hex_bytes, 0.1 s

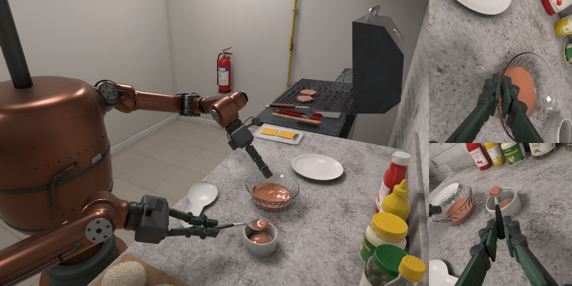R -29 511 521, 88 42 21, 13 22 -97, 13. L 164 536 806, 55 74 -39, 2 -48 -88, 5. Camera 1506, -2 46 89, 100 3 0

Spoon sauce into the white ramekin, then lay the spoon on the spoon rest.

81B7CA8028377A2A90FF8800800800800800800FFF
